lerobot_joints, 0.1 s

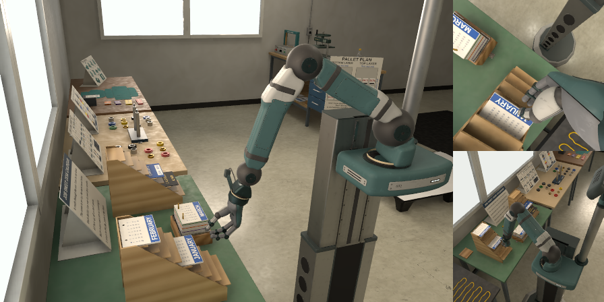R joints 104 51 113 -3 172, -80 -516 1047, -12 -83 -55, 2 55 -83, 14, tips 15 32 124, 21 61 125, 5 62 125. Torso joints 918. Base. Camera 901 -813 1750, -87 30 -38, 32 95 2
{"j1.pos": 104.1, "j2.pos": 50.9, "j3.pos": 112.7, "j4.pos": -3.2, "j5.pos": 171.7, "grip.pos": 15, "thumb_x.pos": 14.9, "thumb_y.pos": 32.4, "thumb_z.pos": 124.2, "index_x.pos": 21.1, "index_y.pos": 61.4, "index_z.pos": 125.1, "middle_x.pos": 4.5, "middle_y.pos": 62.1, "middle_z.pos": 125.4, "t1.pos": 917.8, "forward.pos": 0.0, "left.pos": 0.0, "turn_left.pos": 0.0}

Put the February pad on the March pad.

{"j1.pos": 103.1, "j2.pos": 50.5, "j3.pos": 104.6, "j4.pos": 6.4, "j5.pos": 171.8, "grip.pos": 15, "thumb_x.pos": 14.8, "thumb_y.pos": 32.5, "thumb_z.pos": 124.2, "index_x.pos": 21.9, "index_y.pos": 61.4, "index_z.pos": 125.1, "middle_x.pos": 4.5, "middle_y.pos": 61.9, "middle_z.pos": 125.3, "t1.pos": 917.8, "forward.pos": 0.0, "left.pos": 0.0, "turn_left.pos": 0.0}
